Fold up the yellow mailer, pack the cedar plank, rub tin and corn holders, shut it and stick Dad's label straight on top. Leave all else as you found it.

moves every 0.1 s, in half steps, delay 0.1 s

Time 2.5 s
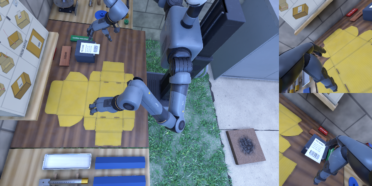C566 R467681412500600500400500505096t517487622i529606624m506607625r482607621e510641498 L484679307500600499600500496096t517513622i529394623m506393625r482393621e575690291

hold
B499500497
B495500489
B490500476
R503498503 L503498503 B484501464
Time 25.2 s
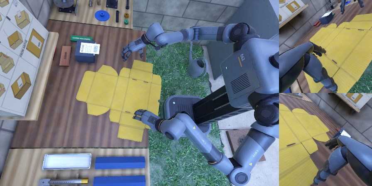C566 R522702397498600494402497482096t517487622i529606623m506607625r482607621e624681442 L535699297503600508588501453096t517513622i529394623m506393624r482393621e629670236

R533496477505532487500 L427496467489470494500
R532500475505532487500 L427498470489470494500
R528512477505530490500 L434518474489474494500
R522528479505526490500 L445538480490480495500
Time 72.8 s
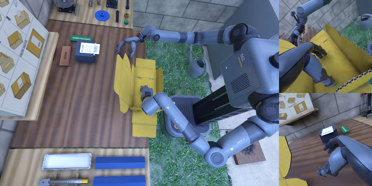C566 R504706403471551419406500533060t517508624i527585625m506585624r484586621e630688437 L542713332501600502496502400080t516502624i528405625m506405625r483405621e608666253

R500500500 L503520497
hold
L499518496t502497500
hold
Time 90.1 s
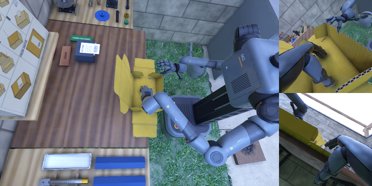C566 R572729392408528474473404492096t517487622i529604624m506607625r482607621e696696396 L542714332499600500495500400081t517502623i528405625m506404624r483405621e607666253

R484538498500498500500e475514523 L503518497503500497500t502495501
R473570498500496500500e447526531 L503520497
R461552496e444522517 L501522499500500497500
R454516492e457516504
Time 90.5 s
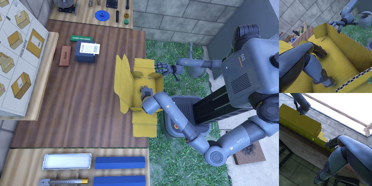C566 R567739392408527472474404492096t517487622i529604624m506607625r482607621e687700400 L542714332499600499495499400081t517502623i528405625m506405624r483405621e607666253

R456494489 Li500500499
R463486490500498497500 Lm500501501
R477476497500496494500 Lt502495501
R494468503503494492500
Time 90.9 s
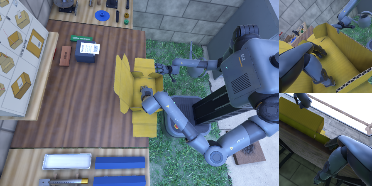C566 R560736390409529471472404492096t517487622i529604624m506607625r482607621e684702401 L542714332499600500495500400081t517502623i528405624m506405624r483405621e607666253

R504464504506490486500 L503522497
R506462503508486479500 Lt501494501
R504462502511484473500 Lm500501502
R506464500512484472500
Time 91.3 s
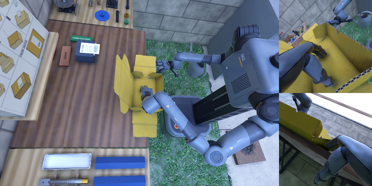C566 R561728391417544465460410482096t517487622i529604624m506606625r482607621e691697415 L542714332499600500495500400081t517502623i528405624m506405624r483405621e607666253

R504464499512484472500
R504466496512484475500
R501480499508490485500
Rm500501500 Lt501493502
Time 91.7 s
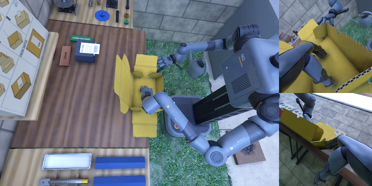C566 R563722391430560461447420471096t517487622i529604624m506607625r482607621e689687440 L542714332499600500495500400081t517503623i528405624m506405625r483405621e607666253

R499500499i500503499m500501500 Lm500500501
Ri500504499
hold
Ri500505498
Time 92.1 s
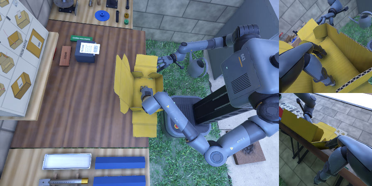C566 R563722391430560461447420471096t517487622i529604624m506607625r482607621e689687441 L542713332499600500495500400080t517502624i528405624m506405625r483405621e607666253

Lt501493500
Lm500499500
Ri501506498
hold
hold
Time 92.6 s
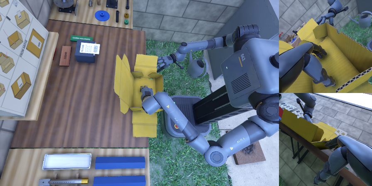C566 R563722391430560461447420471096t517487622i529605624m506608625r482607621e689687441 L542714332499600500495500400080t517502624i528405624m506405624r483405621e607666253

hold
Ri500505498
Lt502492500
hold
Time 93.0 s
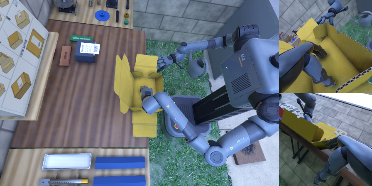C566 R563722391430560461447420471096t517487622i529607623m506608625r482607621e689687441 L542714332499600500495500400080t517502623i528405624m506405624r483405621e607666253

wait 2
Lt501492501m500501501
Ri500503499
R497496497503500494500t500512502i499491502m500494500r501494500
R497484494508496485500t500518502i498484502m500488500r501489500 Lt501492502m500502502
